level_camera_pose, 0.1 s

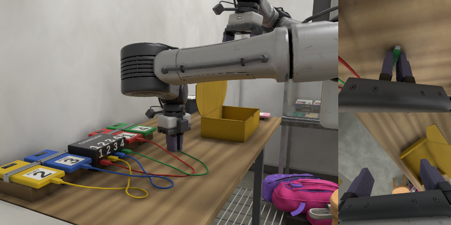R 214 16 977, -19 97 -13, -57 0 82, 94. L 15 317 946, 0 100 0, 76 0 65, 11. Base. Camera 330, 0 21 98, 100 1 0
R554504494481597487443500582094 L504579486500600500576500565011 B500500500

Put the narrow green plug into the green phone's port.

L504578486500600500576500565000
